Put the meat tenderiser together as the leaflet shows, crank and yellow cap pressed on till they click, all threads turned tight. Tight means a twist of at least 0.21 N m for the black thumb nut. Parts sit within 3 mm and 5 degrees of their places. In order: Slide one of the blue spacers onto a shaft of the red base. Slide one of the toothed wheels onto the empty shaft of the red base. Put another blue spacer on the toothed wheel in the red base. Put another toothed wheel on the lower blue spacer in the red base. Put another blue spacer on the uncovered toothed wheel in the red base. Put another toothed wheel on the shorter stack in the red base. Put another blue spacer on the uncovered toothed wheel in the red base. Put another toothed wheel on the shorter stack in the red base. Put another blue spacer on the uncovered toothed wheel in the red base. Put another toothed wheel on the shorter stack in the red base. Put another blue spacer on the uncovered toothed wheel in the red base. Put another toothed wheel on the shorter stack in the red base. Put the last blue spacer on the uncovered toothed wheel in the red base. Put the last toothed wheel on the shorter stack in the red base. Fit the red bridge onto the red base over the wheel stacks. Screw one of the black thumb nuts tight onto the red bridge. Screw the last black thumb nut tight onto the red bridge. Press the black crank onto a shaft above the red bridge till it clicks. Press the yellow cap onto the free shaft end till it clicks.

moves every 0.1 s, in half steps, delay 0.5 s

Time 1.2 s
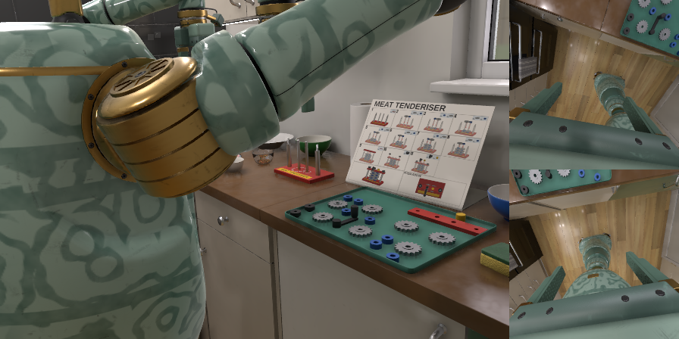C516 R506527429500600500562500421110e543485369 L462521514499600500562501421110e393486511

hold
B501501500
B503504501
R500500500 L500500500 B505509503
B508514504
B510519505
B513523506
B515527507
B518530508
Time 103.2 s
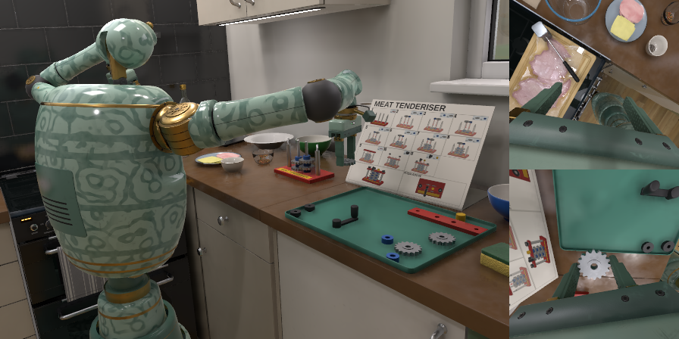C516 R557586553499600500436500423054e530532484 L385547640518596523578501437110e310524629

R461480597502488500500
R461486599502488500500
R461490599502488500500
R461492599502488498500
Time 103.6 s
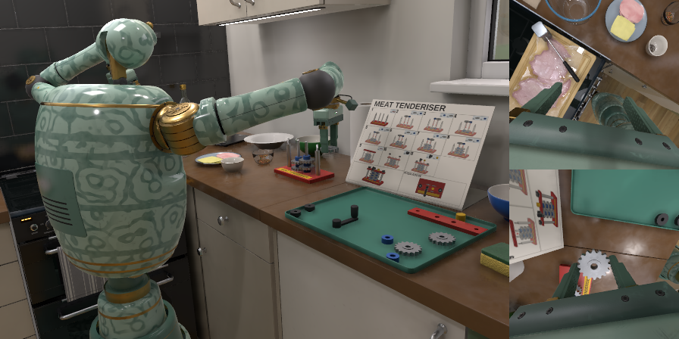C516 R549580574499600500444500417054e530528502 L385547640518596523578501437110e310524629

R463492599502488498500
R463496595502488500500
R470506574500490500500
R482516548500494498500
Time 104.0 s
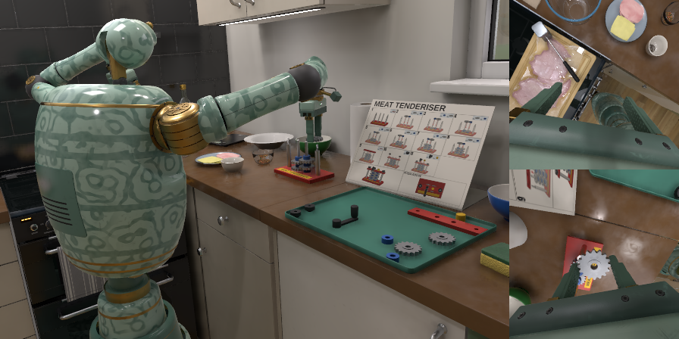C516 R540577595499600500451499413054e525525522 L385546640518596523578501437110e310524629

R492512521502496498500
R500504504
hold
hold
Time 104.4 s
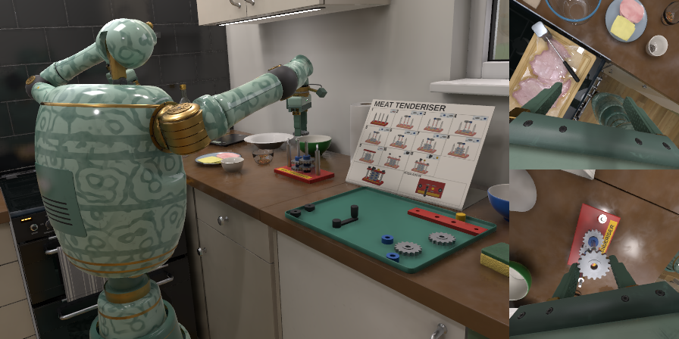C516 R532576616499600500459500409054e513526545 L385547640518596523578501437110e310524629

hold
hold
hold
hold
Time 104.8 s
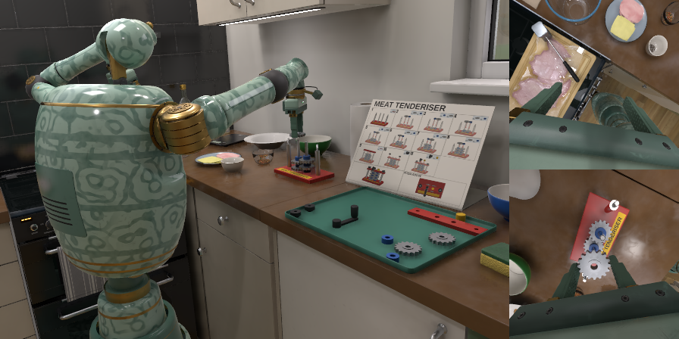C516 R531578620500600501462500408054e507529552 L385546640518596523578501437110e310524629

hold
R500504500
R502510500
R500516500
R500522498
R500532498
R500544498
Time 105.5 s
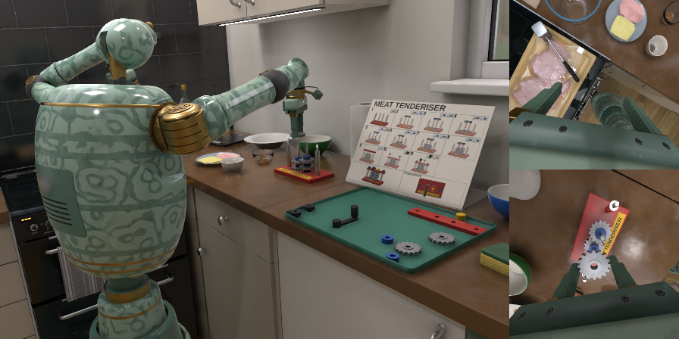C516 R531578620500600501462500408054e507529552 L385547640518596523578500437110e310524629

R498554500
R498556500
R500542498
R500526498
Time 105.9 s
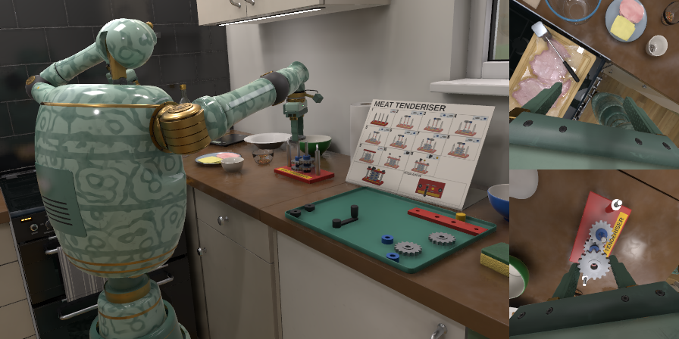C516 R531582620500600501461500408054e508530552 L385547640518596523578500437110e310524629

hold
R498502500
hold
hold
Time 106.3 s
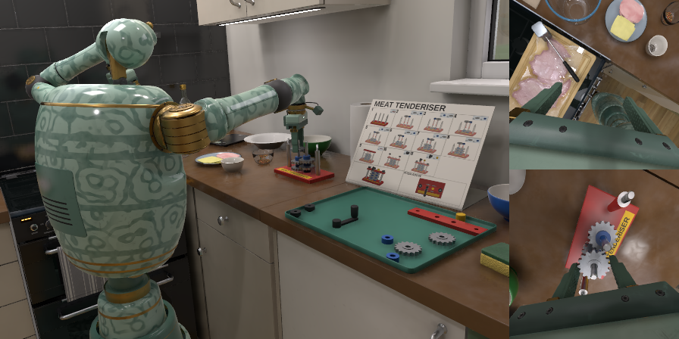C516 R531593621500600500461500408054e510536551 L385547640518596523578500437110e310524629

R500500498500500502510
hold
R500492500500500500500
R500462500
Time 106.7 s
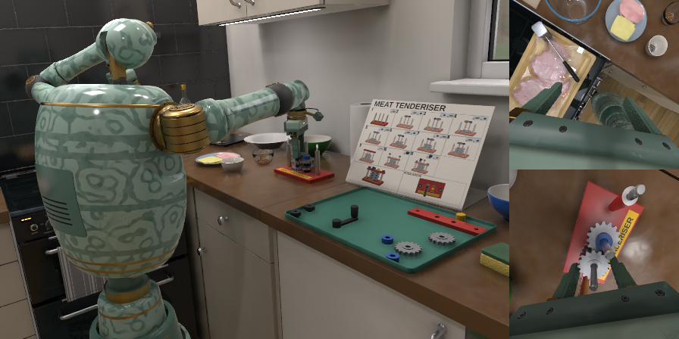C516 R531596621500600501461501408054e510538551 L385547640518596523578500437110e310524629

R500432496
R503418475500502500500
R511422452
R519450423500504500500
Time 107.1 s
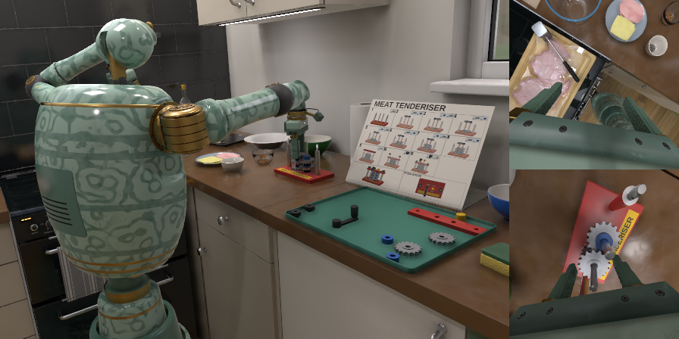C516 R531596620499600501461500408064e510538551 L385547640518596523578500437110e310524629

R525482400500506500474
R525498388498506500500
R525500388498506502500
R523504389498506502500
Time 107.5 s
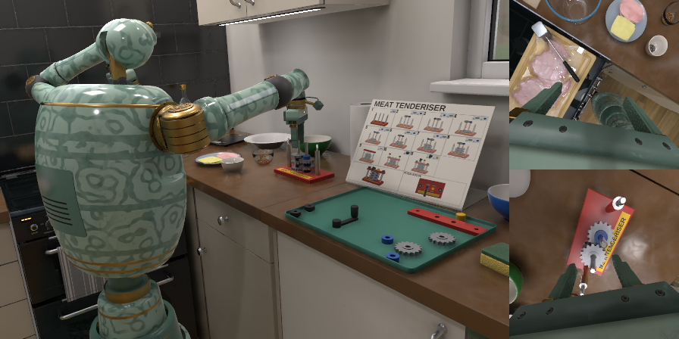C516 R531585619499600501461501408064e511531549 L385547640518596523578500437110e310524629

R525508388
R525514388498504500500
R525520390498506500500
R523524391498506500500
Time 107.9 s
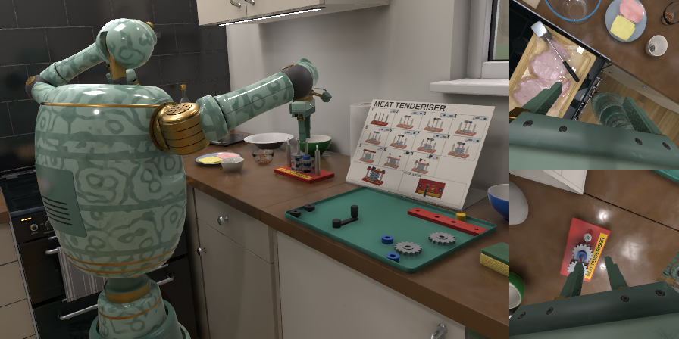C516 R536578600500600501458501409038e523525528 L385547640518596523578500437110e310524629

R524524393498506500500
R524524393498506502500
R525522390500506502500
R525524390500506500500
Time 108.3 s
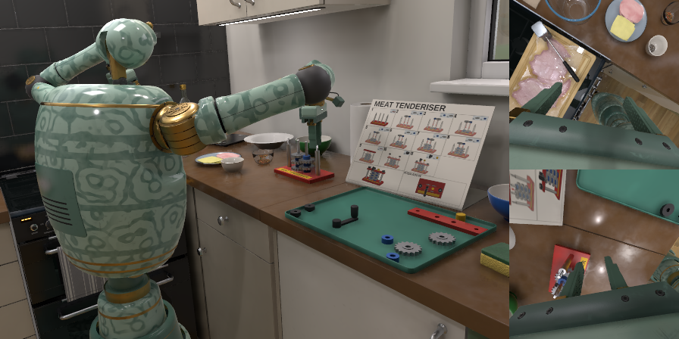C516 R541580577500600501455501411038e530526505 L385547640518596523578500437110e309524629

R524522393498506500500
R524524393
R524522393498504500500
R525524390498506500500
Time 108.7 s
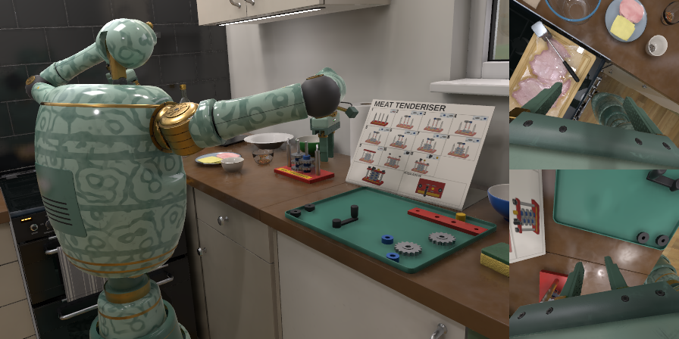C516 R546585554500600501451501413038e530531483 L385547640518596523578500437110e309524629

R526524392498506500500
R524522394498506498500
R524522393498506498500
R525522390498506500500
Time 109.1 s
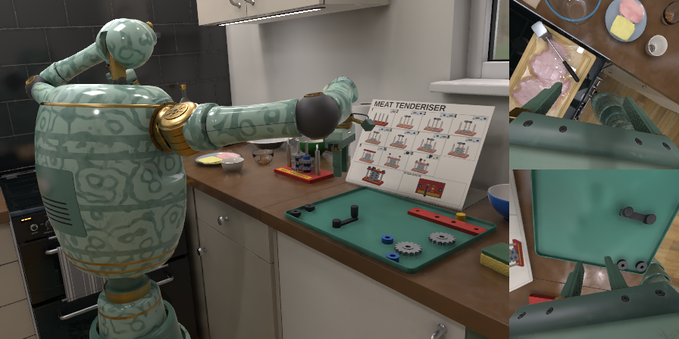C516 R552590531499600501448501415038e525539464 L385547640518596523578500437110e310524629

R525524390498506500500e459528461
R526524392498506500500e462526466
R524526398e464524472
R519536419498504498500e473514479
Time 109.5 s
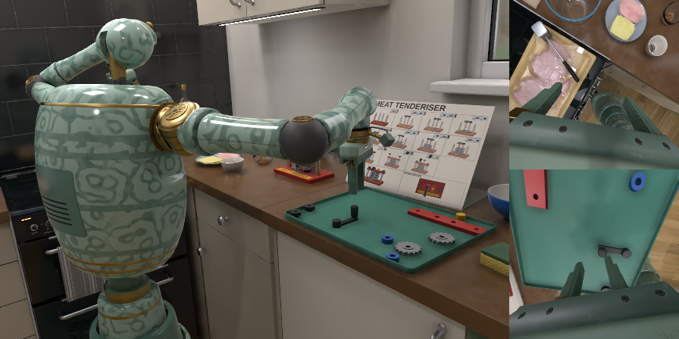C516 R557595508500600501444501417038e516548449 L385546640518596523578500437110e309524629

R512544446498504498500e482514488
R507530473
R503510492
R500500498
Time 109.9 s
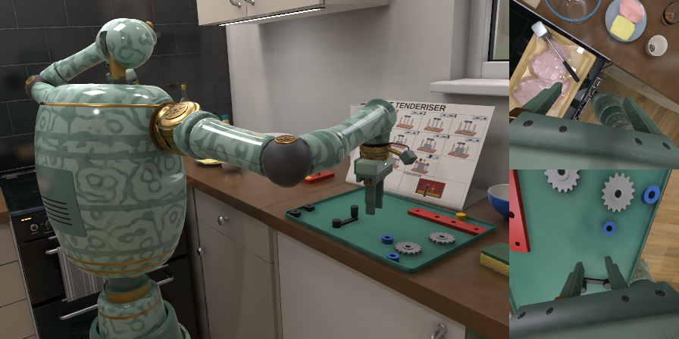C516 R562600485499600501441500420038e507554440 L385546639518596523578500437110e309524629

hold
R500500500
R500510500
R498518502
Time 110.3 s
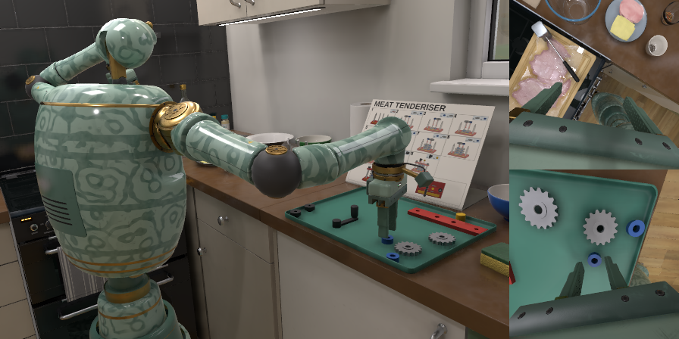C516 R565608473500600500439500421038e503557437 L385546639518596523578500437110e309524629

R498518500
R500512500
R500506500
hold
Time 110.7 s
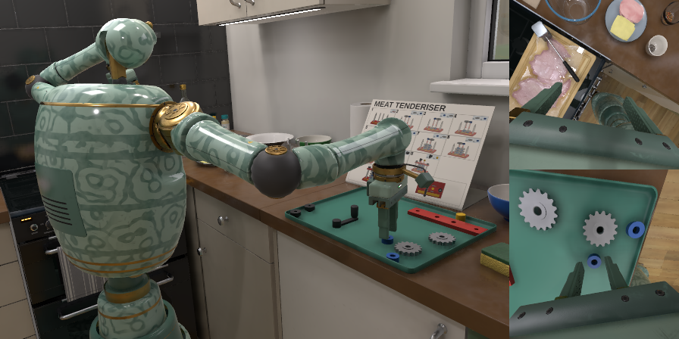C516 R565608473500600500439500421038e503557437 L385546639518596523578500437110e309524629

hold
R500500500500500500484
hold
hold
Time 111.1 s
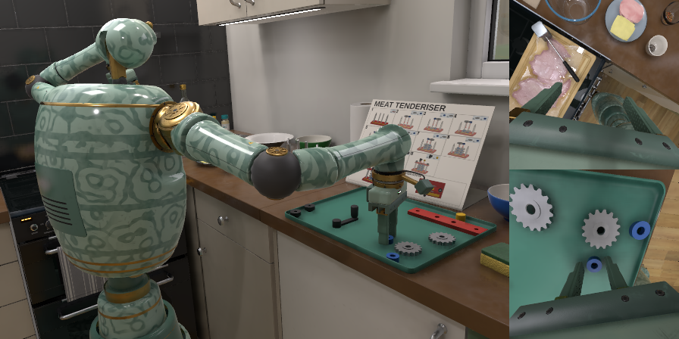C516 R565612473500600500439500421038e502558437 L385546639518596523578500437110e309524629

R500498500500500500496
hold
hold
R498494500
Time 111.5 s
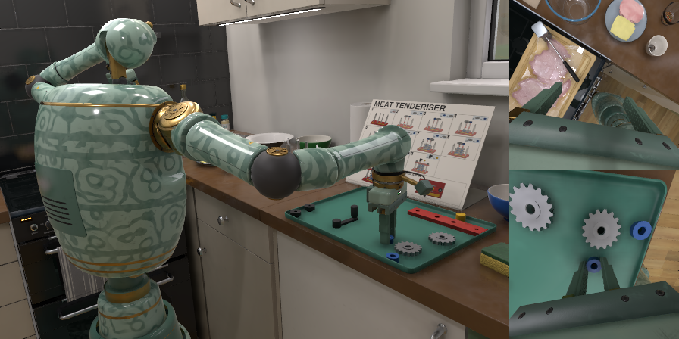C516 R565612473500600500439500421024e503558437 L385546640518596523578500437110e309524629

R496468504
R496442517
R488440550500498500500
R480454585500496502500e529486523
R478466603500494502500e538488534
R477472609500494500500
R475476610502494500500
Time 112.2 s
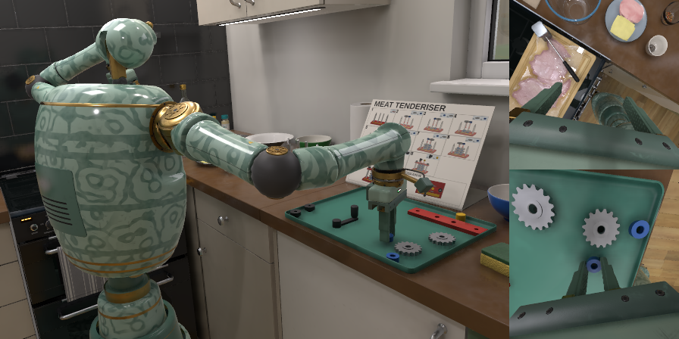C516 R565609473500600500439500421024e503557437 L385546639518596523578501437110e309524629

R472478608
R475478610502494502500
R475478612502494500500
R475478610502494500500
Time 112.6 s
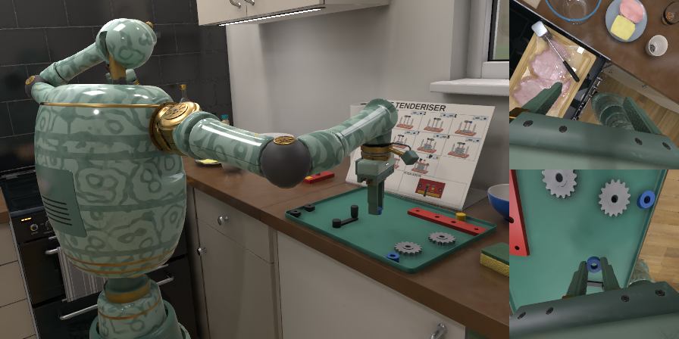C516 R561599489500600500441500419024e508553441 L385547640518596523578501437110e309524629

R473478610502494502500
R475476610502494502500
R475476612502496500500
R475478610502494500500e523462594
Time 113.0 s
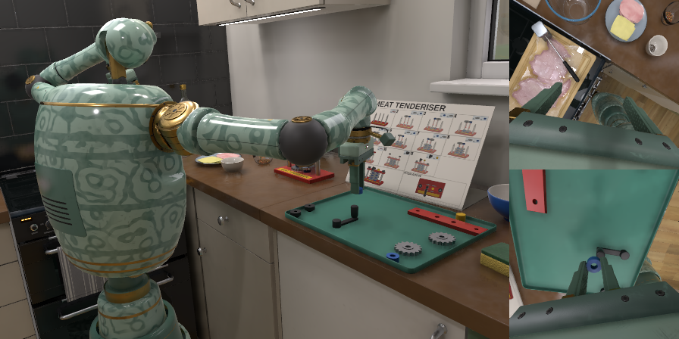C516 R556594512500600500444500417024e518545452 L385546639518596523578501437110e309524629

R475478610502494500500e515460593
R475476610502494500500e509466598
R475476610502496500500e504474602
R475476612502496500500e498482603
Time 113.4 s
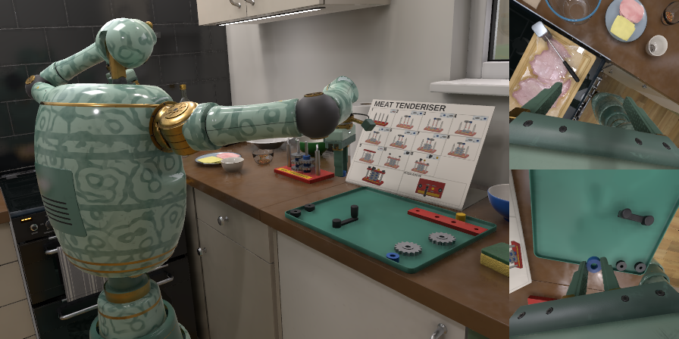C516 R550589536499600500448499415024e526536468 L385546639518596523578501437110e309524629

R475478612502494500500
R475478612502494500500
R477480609502494500500
R477484609502494500500
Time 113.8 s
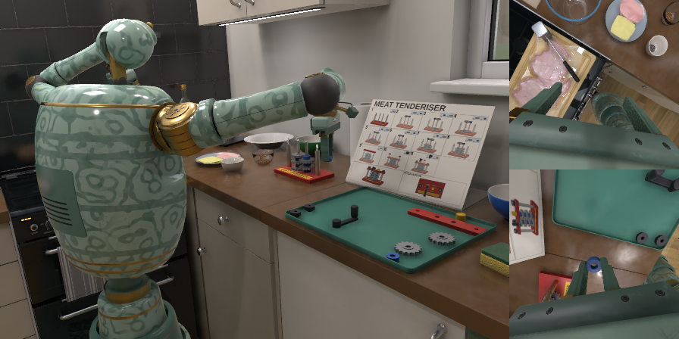C516 R545584559500600500452500412024e530528489 L385547640518596523578501437110e310524629

R475488610502494500500
R475490614502494500500
R477494609502494498500
R482506585502496498500
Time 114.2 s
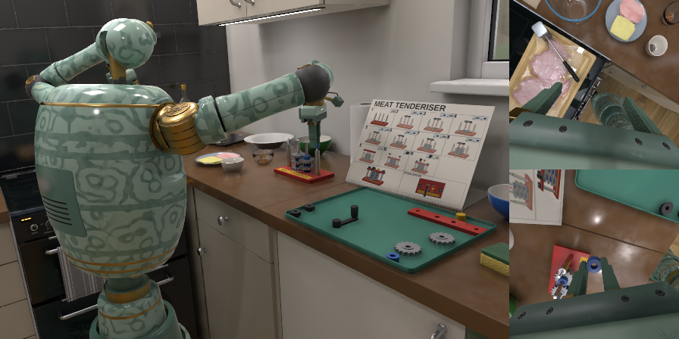C516 R539579583499600500455499411024e528525512 L385547640518596523578501437110e310524629

R489516558
R497512529502498500500
hold
hold
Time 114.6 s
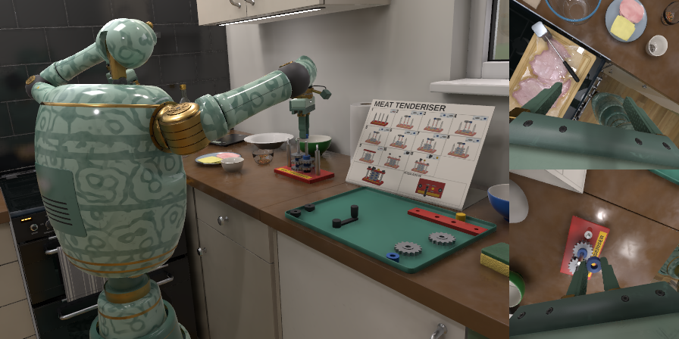C516 R534576607498600500459499409024e518524537 L385546640518596523578501437110e310524629

hold
R500504500
R498510500
R498516498
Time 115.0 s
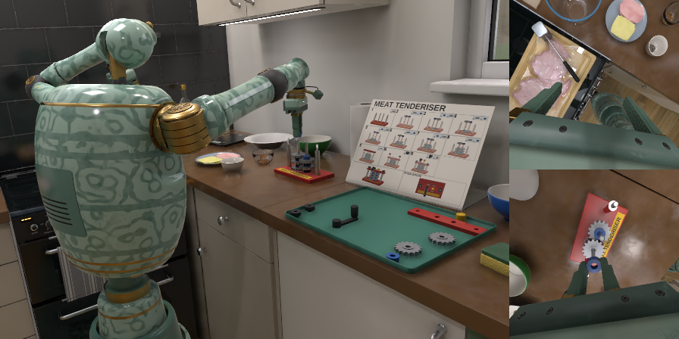C516 R531578620499600500461499408024e506529553 L385547640518596523578501437110e310524629

R500520498
R500528498
R500536500
R500544500
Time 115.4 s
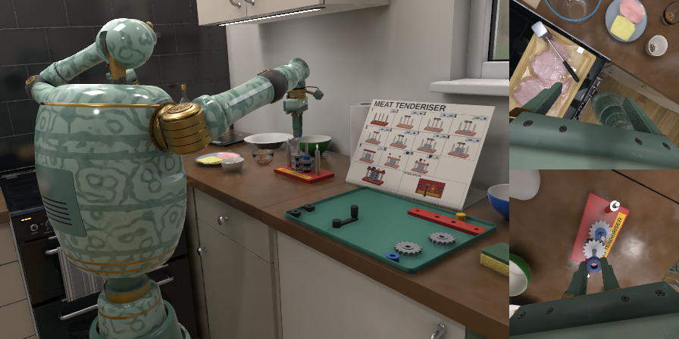C516 R531578621499600500461500408024e506529553 L385547640518596523578500437110e310524629

R500544498
R500534498
R500520500
R498508500
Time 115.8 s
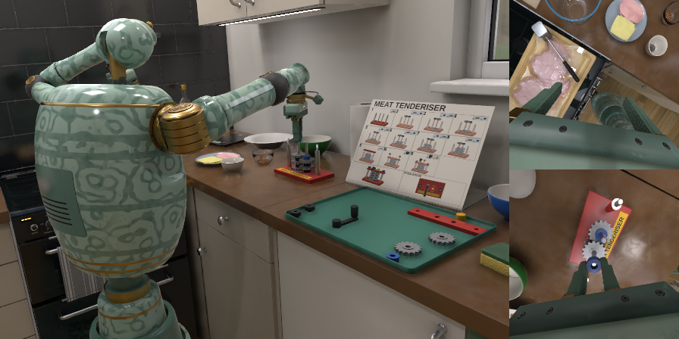C516 R531583621499600500461500408024e508531552 L385547640518596523578500437110e309524629

R498502498
hold
hold
R500500500500500500510
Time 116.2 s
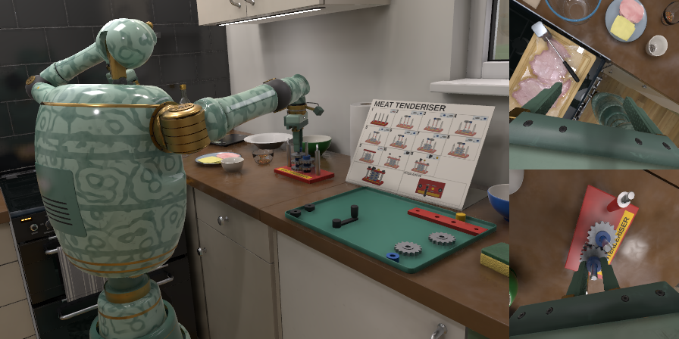C516 R531592621499600500461500408024e509535552 L385547640518596523578500437110e309524629

hold
hold
R500498498
R500492498
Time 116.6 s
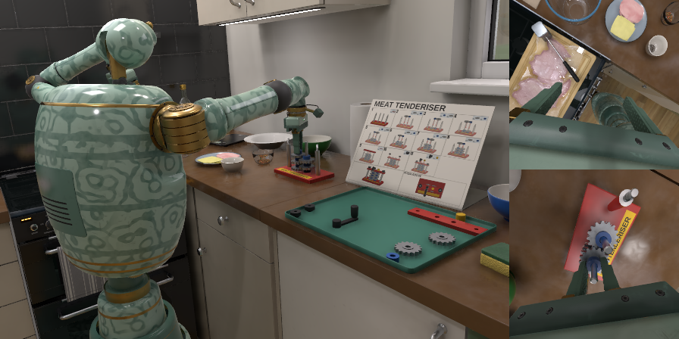C516 R531593621499600500461500408024e509536552 L385547640518596523578500437110e310524629

R500464498
R501434494
R513428470500502500500
R525440441500506500500
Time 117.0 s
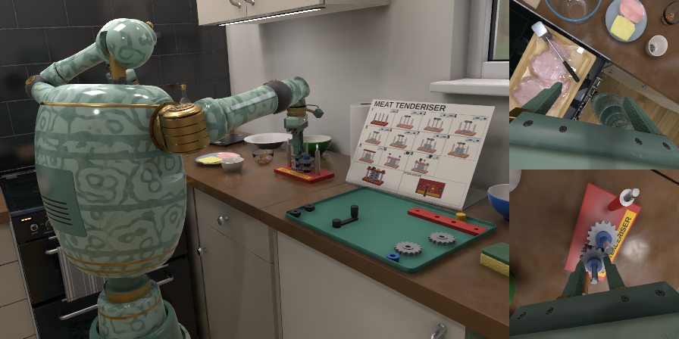C516 R531593621499600500461500408034e509536552 L385547640518596523578500437110e310524629

R537466417500510500500
R541486403500510500533
R542498396500510500500
R542500396500510500500
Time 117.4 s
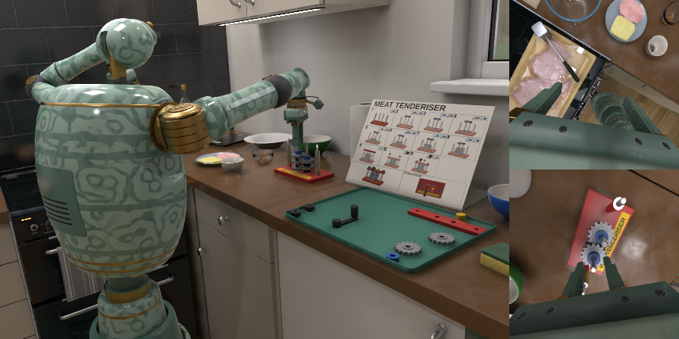C516 R531584620499600500461500408034e509532551 L385547640518596523578500437110e310524629

R542502398498510500500
R542504398498510502500
R542510398498510502500
R540518399498510500500
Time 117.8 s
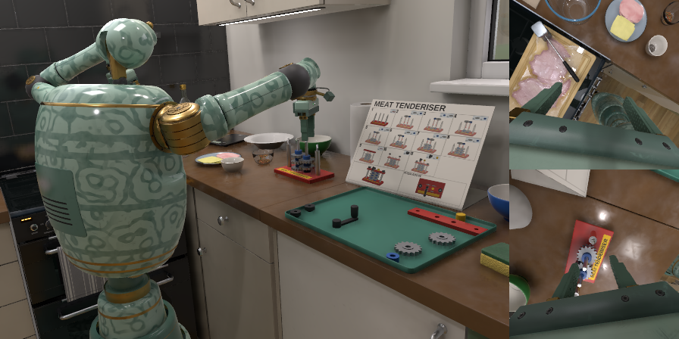C516 R539578602500600501455501411066e520525534 L385547640518596523578500437110e309524629

R540520399500510500500
R540520399500510500500
R541520401498510500500
R541520403498510500500
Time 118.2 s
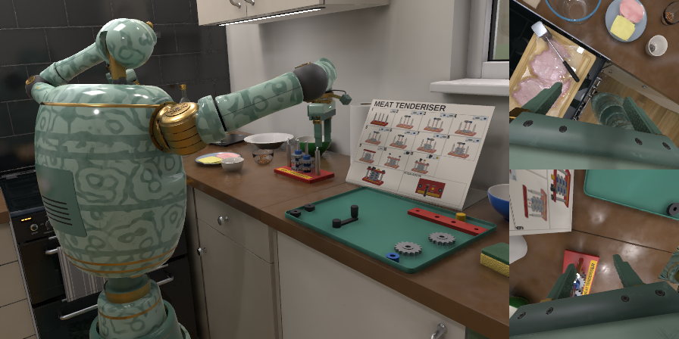C516 R548579580499600501449500414067e528524513 L385547640518596523578500437110e309524629

R541520401498510500500
R541520401498510500500
R541520401500512500500
R541522401500512498500
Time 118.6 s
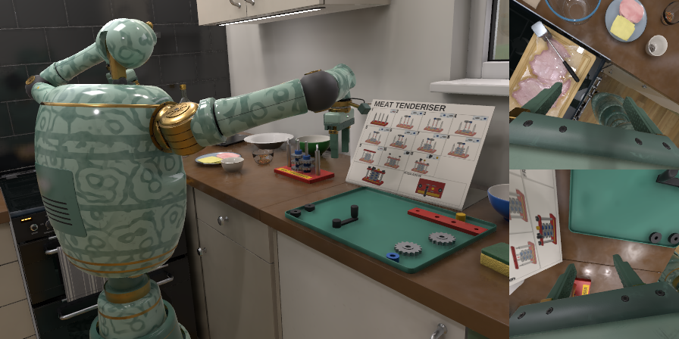C516 R557583558499600501442501418067e530528493 L385547640518596523578500437110e309524629

R543522400498510498500
R541520401498510500500
R541520401498510500500
R541520401498510500500
